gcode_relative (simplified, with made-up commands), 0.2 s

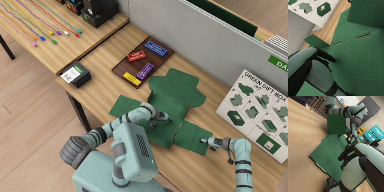R 488 -227 8, -1 33 -94, -5 94 33, 30, tips 13 11 91, 13 70 91, 5 37 63. L 496 27 12, 1 -1 -100, -73 68 -1, 57, tips 13 9 102, 13 -85 105, 5 -37 62. Base. Camera -116 -202 1356, 45 26 -85, 48 -88 -1

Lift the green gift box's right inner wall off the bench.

T1 G91 G1 X0.0 Y0.0 Z0.0 A0.0 B0.0 C0.0 S34.8
T1 M100 (thumb) -0.6 -2.3 -0.5
T2 G91 G1 X0.3 Y0.1 Z-0.2 A0.0 B0.0 C0.0 S42.2
